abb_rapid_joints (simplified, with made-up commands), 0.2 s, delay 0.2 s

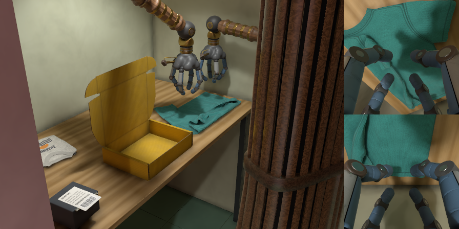R joints 30 34 -56 75 27 -95 41, 724 -196 128, 0 0 -100, 96 -29 0, 50, tips 0 -35 179, 35 0 179, 0 35 179, -34 0 179. L joints 18 82 -127 93 78 -53 -60, 605 31 148, 0 0 -100, 78 63 0, 50, tips 0 35 180, 35 0 179, 0 -34 179, -35 0 179. Torso joints 596. Base. Camera -875 864 829, 80 -41 -43, -46 -89 -1
T_ROB_R: MoveAbsJ [29.5,33.8,-55.6,74.9,27.2,-94.8,40.6], v10, fine, tool0;
T_ROB_R: g_MoveTo 50.1;
T_ROB_R: Set_thumb [0.0,-35.1,178.7];
T_ROB_R: Set_index [34.9,0.0,178.9];
T_ROB_R: Set_middle [0.1,34.7,179.0];
T_ROB_R: Set_ring [-34.3,0.2,179.3];
T_ROB_L: MoveAbsJ [18.2,82.1,-127.5,92.6,77.9,-53.4,-59.8], v10, fine, tool0;
T_ROB_L: g_MoveTo 50.1;
T_ROB_L: Set_thumb [0.0,35.3,179.5];
T_ROB_L: Set_index [35.3,-0.2,179.3];
T_ROB_L: Set_middle [0.3,-34.4,179.2];
T_ROB_L: Set_ring [-34.9,0.2,179.0];
Set_torso [595.5];
Set_base [0.0,0.0,0.0];

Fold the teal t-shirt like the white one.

T_ROB_R: MoveAbsJ [27.0,35.5,-54.7,70.1,28.1,-91.9,40.1], v100, fine, tool0;
T_ROB_R: g_MoveTo 24.5;
T_ROB_R: Set_thumb [0.0,-20.6,172.7];
T_ROB_R: Set_index [14.6,0.0,170.0];
T_ROB_R: Set_middle [0.1,14.2,170.1];
T_ROB_R: Set_ring [-12.6,0.2,170.3];
T_ROB_L: MoveAbsJ [18.4,81.5,-127.4,88.0,80.5,-52.7,-65.2], v150, fine, tool0;
T_ROB_L: g_MoveTo 49.8;
T_ROB_L: Set_thumb [0.0,35.1,179.5];
T_ROB_L: Set_index [35.4,-0.1,179.4];
T_ROB_L: Set_middle [0.2,-34.3,179.2];
T_ROB_L: Set_ring [-35.0,0.2,179.0];
